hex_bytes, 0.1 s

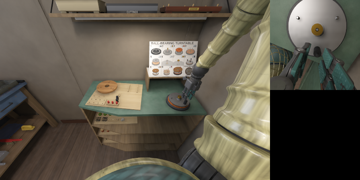R 399 489 527, 0 100 0, 99 0 16, 30. Camera 613, 0 63 78, 100 0 0

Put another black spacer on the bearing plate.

84074A7DD800800800BA4
